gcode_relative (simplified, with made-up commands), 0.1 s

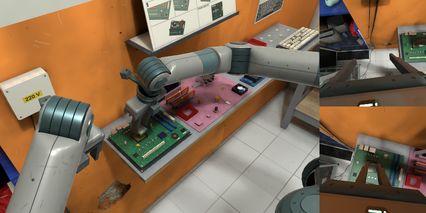R 619 139 915, 30 3 -95, 9 -100 0, 30. L 535 413 1011, 37 3 -93, 9 -100 0, 128. Base. Camera 122 486 1533, 56 -50 -66, -68 -73 -2

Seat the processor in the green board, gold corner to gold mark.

T1 G91 G1 X0.9 Y0.3 Z-4.8 A0.2 B0.2 C-1.0 S22.3
